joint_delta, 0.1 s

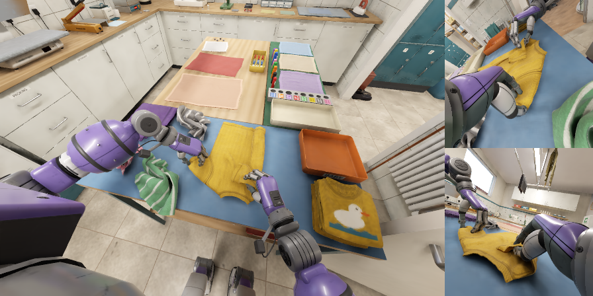R joints -12 20 -23 125 6 -10 18, 344 -24 31, 52 51 -68, 74 13 66, 0, tips 16 42 122, 21 56 125, 5 55 124, -13 52 122. L joints 34 53 -31 110 80 -67 -46, 383 183 16, 0 0 -100, -24 97 0, 28, tips 15 -26 124, 21 -70 125, 4 -69 125, -13 -64 122. Torso joints 497. Base. Camera 121 16 501, 58 13 -80, 21 -98 0

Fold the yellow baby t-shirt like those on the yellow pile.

R496501501502499502499500t500497500i500503500m499506500r500510501 L500500499499498500500500t500500500i500499500m500499500r500500500 B500500500
